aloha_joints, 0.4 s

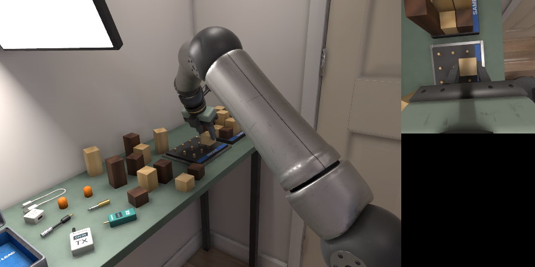R joints 10 47 -31 75 0 49 60, 590 -390 69, 0 -44 -90, -100 -1 0, 39. Torso joints 365. Base. Camera 19 384 462, 57 -73 -37, -80 -60 -5
[0.175, 0.816, -0.539, 1.309, -0.006, 0.855, 1.044, 0.35, 0.365, 0.000, 0.000, 0.000]

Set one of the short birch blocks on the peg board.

[0.174, 0.841, -0.535, 1.330, -0.001, 0.811, 1.054, 0.26, 0.365, 0.000, 0.000, 0.000]
